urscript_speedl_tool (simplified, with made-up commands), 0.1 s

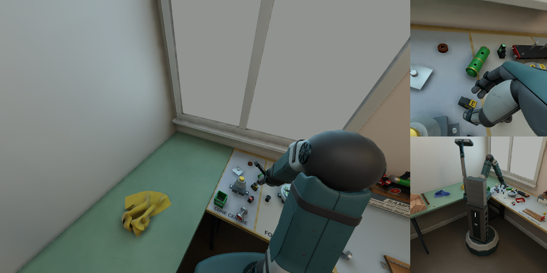R 295 672 450, -41 89 18, 83 29 48, 33, tips 15 22 125, 24 70 126, 7 70 126. Base. Camera 744, 0 61 80, 100 0 0

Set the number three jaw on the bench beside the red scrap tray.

speedl(in_tool([-0.013, 0.038, 0.090, 0.00, 0.00, 0.00]), a=5)
rq_move(168)
set_thumb([0.000, 0.000, 0.000])
set_index([0.000, 0.000, 0.000])
set_middle([0.000, 0.000, 0.000])
set_base([0.000, 0.000, 0.00])
